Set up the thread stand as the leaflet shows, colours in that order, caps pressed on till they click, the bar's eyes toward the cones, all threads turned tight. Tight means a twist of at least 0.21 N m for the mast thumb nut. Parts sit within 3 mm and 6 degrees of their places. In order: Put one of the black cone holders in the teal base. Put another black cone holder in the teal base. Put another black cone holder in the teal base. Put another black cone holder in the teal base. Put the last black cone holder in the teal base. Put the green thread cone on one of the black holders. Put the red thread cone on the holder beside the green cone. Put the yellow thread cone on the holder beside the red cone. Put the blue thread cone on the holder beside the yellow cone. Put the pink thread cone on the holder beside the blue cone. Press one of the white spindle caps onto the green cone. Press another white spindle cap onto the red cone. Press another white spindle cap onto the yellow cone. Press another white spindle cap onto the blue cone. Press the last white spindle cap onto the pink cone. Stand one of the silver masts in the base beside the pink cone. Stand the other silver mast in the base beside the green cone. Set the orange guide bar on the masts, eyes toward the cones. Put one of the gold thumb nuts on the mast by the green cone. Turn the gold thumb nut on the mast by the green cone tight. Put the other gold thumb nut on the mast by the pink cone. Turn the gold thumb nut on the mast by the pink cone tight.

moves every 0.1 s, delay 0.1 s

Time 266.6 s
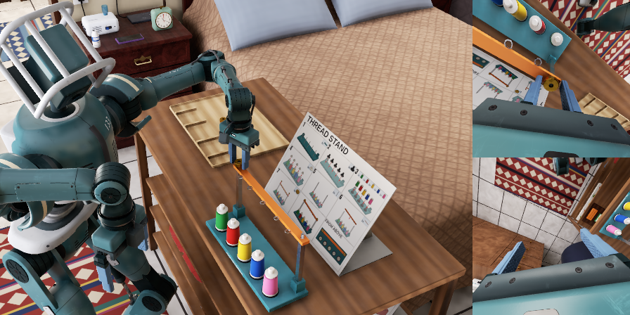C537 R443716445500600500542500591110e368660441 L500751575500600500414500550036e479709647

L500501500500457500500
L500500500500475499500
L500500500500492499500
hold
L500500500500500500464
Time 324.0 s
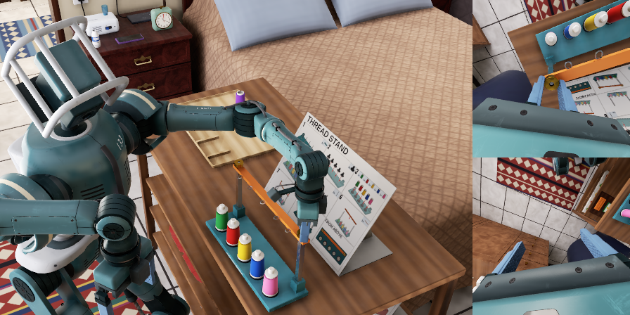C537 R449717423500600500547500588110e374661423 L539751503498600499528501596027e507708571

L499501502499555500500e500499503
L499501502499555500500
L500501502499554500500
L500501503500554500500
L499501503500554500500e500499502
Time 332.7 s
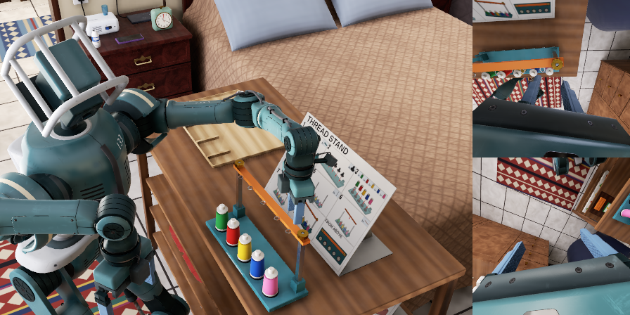C537 R449716423500600500547500588110e374660423 L529732505499600498519498402040e507698576

L481488504e497485510
L489493503e498490505
Le499496502
L499499500
hold
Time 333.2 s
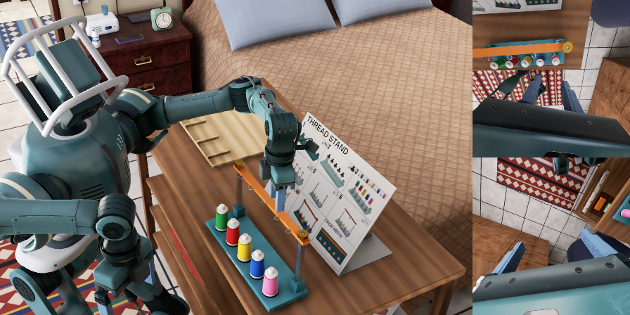C537 R449717423500600500547500588110e374660423 L522728507499600498519498402040e506694579

hold
hold
hold
hold
hold
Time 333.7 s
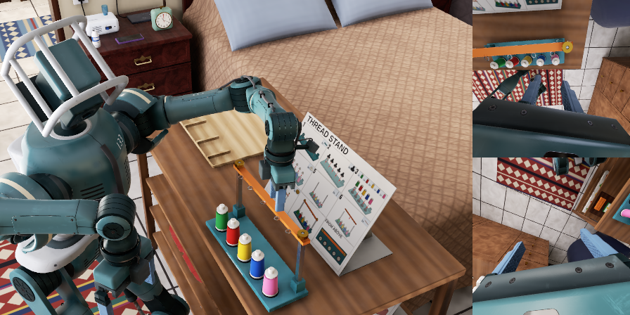C537 R449716423500600500547500588110e374660423 L522727507499600498519498402040e506694578

hold
hold
hold
hold
hold
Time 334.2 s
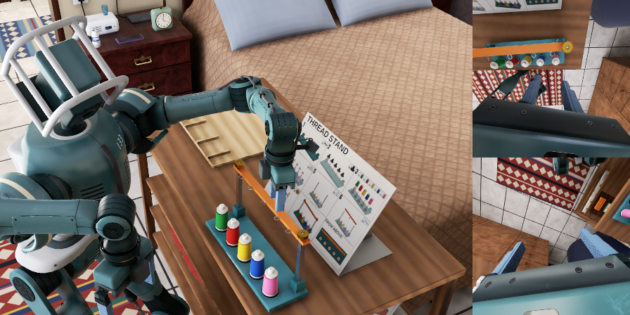C537 R449716423500600500547500588110e374660423 L522727507499600498519498402040e506694578

done
